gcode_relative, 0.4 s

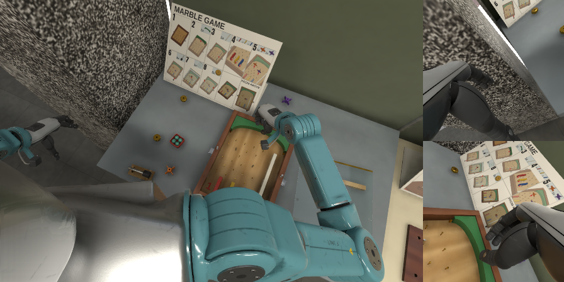R 374 -412 128, 4 1 -100, 98 20 4, 19, tips 15 29 125, 21 64 126, 4 63 125. L 371 241 127, 0 0 -100, -95 32 0, 96, tips 15 12 123, 21 -106 124, 4 -106 125. Base. Camera 42 -207 808, 39 -4 -92, -8 -100 1

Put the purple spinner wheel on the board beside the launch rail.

T1 G91 G1 X0.0 Y0.0 Z0.0 A0.0 B0.0 C0.0 S39.4
T1 M100 (thumb) -0.1 -23.8 2.0
T1 M100 (index) -3.0 27.2 2.0
T1 M100 (middle) 1.0 -18.1 -23.0
